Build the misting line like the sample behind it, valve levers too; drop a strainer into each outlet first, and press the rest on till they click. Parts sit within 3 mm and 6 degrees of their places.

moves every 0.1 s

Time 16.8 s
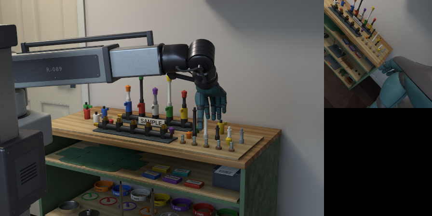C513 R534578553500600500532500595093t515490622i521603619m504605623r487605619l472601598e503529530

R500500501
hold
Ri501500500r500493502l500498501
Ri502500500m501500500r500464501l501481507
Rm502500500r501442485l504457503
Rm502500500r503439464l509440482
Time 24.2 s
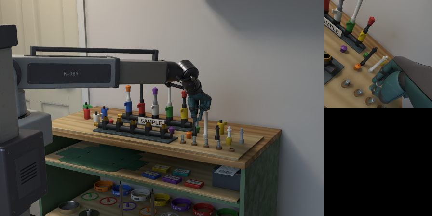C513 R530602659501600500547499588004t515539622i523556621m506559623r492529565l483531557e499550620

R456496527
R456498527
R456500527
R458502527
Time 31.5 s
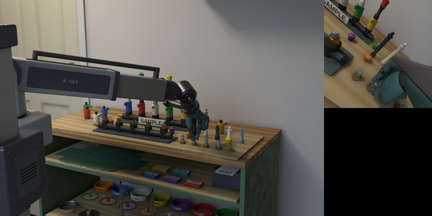C513 R531622658501600499547500588005t516537622i524558622m507557623r492529571l483530562e500567619

R500495501r500499496l501500497
R500490500r500499496l500500497
R499486501
R496480502r500500497
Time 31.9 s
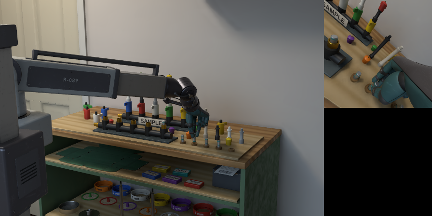C513 R531618658501600499547500588005t516537622i524557622m507557623r492528567l483531558e500563619

R492473505
R482470512
R472470518
R464475522r500501498
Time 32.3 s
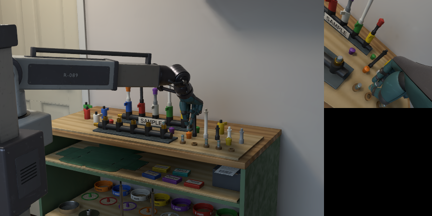C513 R523606662501600499547500588005t516537622i524557622m507557623r492528566l483531557e493553622

R460481525t500508497
R458487526500500500500t500509497i499497499m499494497r499501498
R457490527t500510496i499496499m499493497r499500498
R457494527
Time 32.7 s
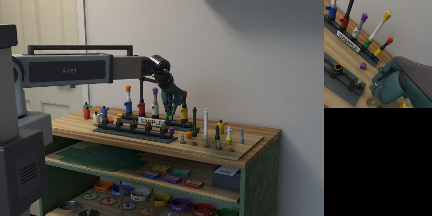C513 R505599673501600499547500588005t515537621i523557622m506556623r492529565l483531557e476547630

R457496527t500511496m500493497
R457498527
R457499527
R457501526
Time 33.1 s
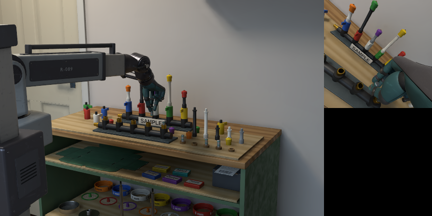C513 R486598684501600499547500588004t516537621i524557622m506556623r492529564l483531557e459546639

R456502526
R457504527
R457505527
R458508526
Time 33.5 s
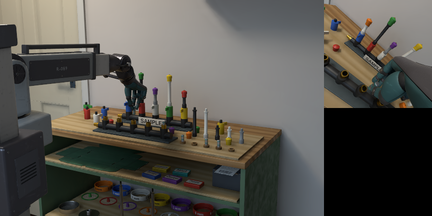C513 R466599695501600500547500588004t516537621i524557622m506556623r492529564l483531557e443547647

R460510525
R468511521
R478510514
R489507507
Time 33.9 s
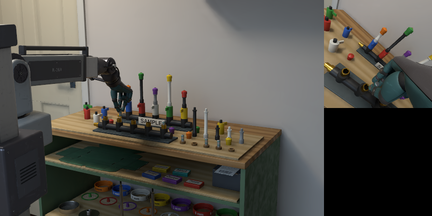C513 R452603703501600500547500588004t516537621i524557622m506556623r492529564l483531557e432551654

Rt499507498i499498499m500495498
R501500500500501500500
R501500500
hold
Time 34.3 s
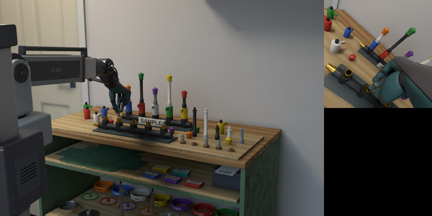C513 R451604703501600500548500588005t515537622i523558622m507556623r492529564l483531557e431551655

hold
R501501500501500499500
R501503499503500498500i500497499
R501507499t499508497m499494497
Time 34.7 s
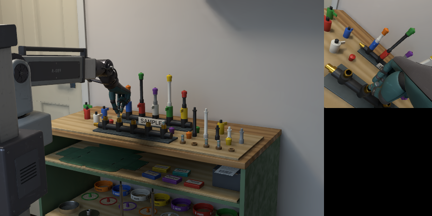C513 R451605703503600502548497588005t515537622i523558621m507556623r492529564l483531557e430552653

R501511500
R501512501t500509497
R501511500
R501506500i499497500
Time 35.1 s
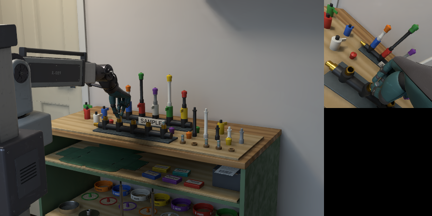C513 R451609703503600502547496588005t515537622i524557621m506556623r492529564l483531557e430556653

Rl501500500
Ri499496499m500493497
hold
Rt500507497i500497499m500495498r500500499
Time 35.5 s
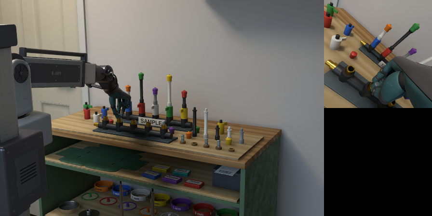C513 R451610703503600502547496588005t515537622i523557622m507556623r492529564l483531556e430557653

Rt500503499i500499500m499498499l500500501
R501499501t500499500i500501500m499500500r500500501l500500501
R501498501m500501500r499500500l500500501
R500497500t500499500i500501500m500501500r499500500l501500500
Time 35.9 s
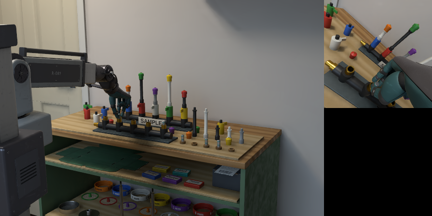C513 R451609703503600502547496588007t515536622i524558622m506557623r492529565l483530557e430556653

R500495500t500499500i500501501m500501500r500500499
R501493500t500497500i500504501m500503500
R501488501t500494500i500507501m500508500r500500503l500500503
R503483499t500494500m500508500r500501506l500500505
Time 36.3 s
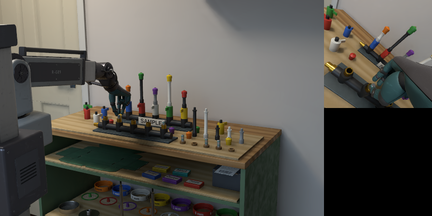C513 R451606703503600502547496588014t515533622i524562623m506561623r492528565l483530557e430553653

R513485493i500504500l500501510
R526489485
R537495479r500501503l500501503
R544499475r499501503l500501502
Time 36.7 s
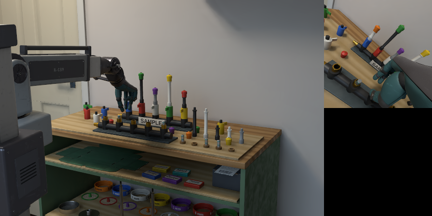C513 R461601698503600502548496588023t515529622i524566623m506567623r492530572l482531565e438549648

R547501474r499501503l500501502
R547502473499500500500r499501503
R546504473r500501503l500501502
R546504474l500501502
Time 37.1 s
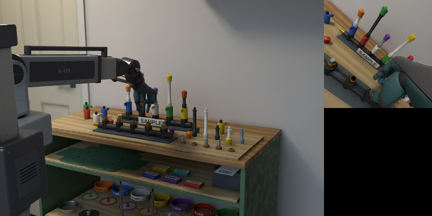C513 R481602686503600502547497588023t515529622i524566623m506567623r491531576l482532567e455550639

R546505474500500501500r500500502l500501502
R546505474l500500503
R546506474499500500500
R546506473l500500501
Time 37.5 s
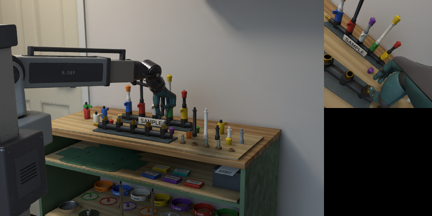C513 R501604675501600502547498588023t515529622i524566623m506567623r491531578l482532570e473552631

R546507473499500500500l500500501
R546508474
R546509475
R545510475
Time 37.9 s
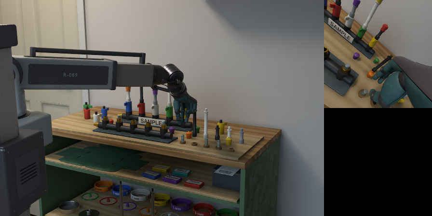C513 R522607664501600501547499588023t515529622i524566623m506567623r491531579l482532570e491555623

R544512475499500500500
R542514476
R533516481
R522515487
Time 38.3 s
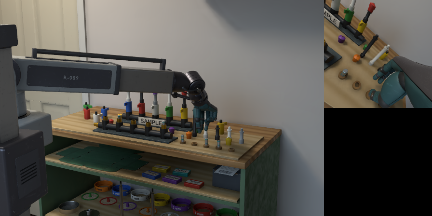C513 R539613654500600500547500588023t515529622i524566623m506567623r491531579l481532571e508560616

R511509494
R503503499
hold
hold
hold
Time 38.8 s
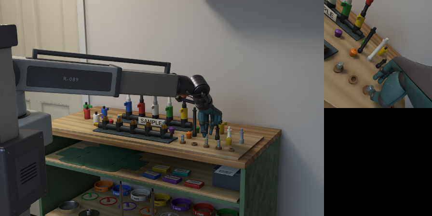C513 R542616652501600500547500588023t515529622i524566623m506567623r491531579l481532571e510562614

hold
hold
R500500502
hold
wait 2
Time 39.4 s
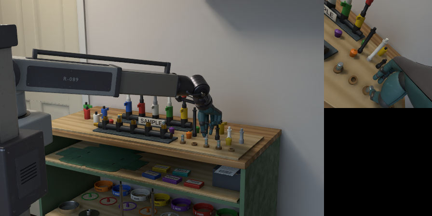C513 R542616652501600500547500588023t515529622i524566623m506567623r491531579l481532571e510562615

R499507500t500504500i500493499m500496500
R499514499t500505500i500492499m500494500
R499515500t500505500
R499512500499500500500t500505500i500495499m500494500
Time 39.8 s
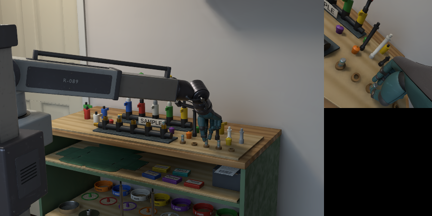C513 R542621652501600500547500588011t515533622i524559622m506561623r491531579l481532571e510566614

R499507500t500504500m500495500
Rt500504500
Rt500501499m500499499
R500500501t500506497i499497499m500497498r500500498l501500499
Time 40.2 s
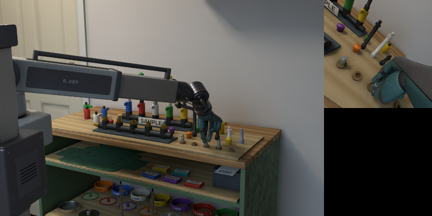C513 R542622652501600499547500588007t515536622i524557622m506558623r491531579l482532571e510567614

Rt501510496i499495499m500495497r500499496l502499496
Rt501511496i499495499m500494498
Rt500506498i499497499m500496498r500499496l502499496
Rr500499496l501499496
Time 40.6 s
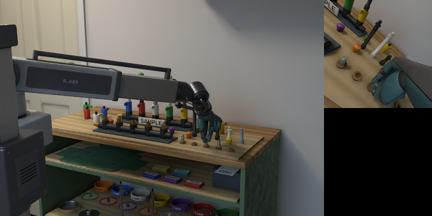C513 R542622652501600499547500588005t515537621i523555621m506557623r491530575l483531566e510567614

Rr500499496l501499496
Rr500499496l501499496
Rr500499496l501500497
Rr500499496l501500497
Rr500499496
Rr500499496
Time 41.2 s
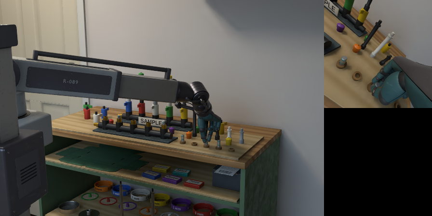C513 R542622652501600499547500588005t515537621i523555621m506557622r492528568l484530559e510567614

Rr500500496l500501499
R500498501
R500495501
R500490501
R498486501
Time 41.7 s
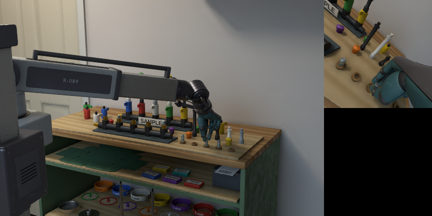C513 R542620652501600499547500588005t515537621i523555621m506557622r492528566l483531557e510565614

R492481505
R484478511m500497499r500501497
R472477518
R462477523
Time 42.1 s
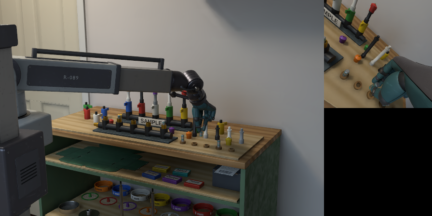C513 R535611656501600499547500588005t515537621i523555621m506558623r492529565l483531557e503557618

R458479526
R457481527t501508497i500497499m500495498
R456484527t501509497i499496499l501500500
R456486527t501510497m500494498r500500498
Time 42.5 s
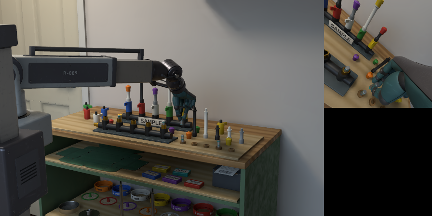C513 R516602666501600499547500588005t515537621i524555621m506558623r492529565l483531557e486550626

R456487527
R456488528i499495499
R456490528m499494497
R455492528
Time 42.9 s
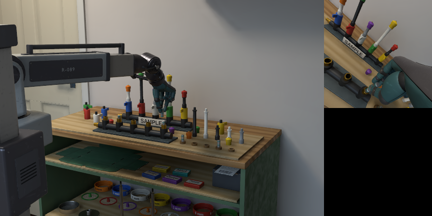C513 R496597678501600499547500588004t515537622i523555621m506557623r492529565l484531556e468545634

R455494528
R455498528
R456505527500500501500
R459511525
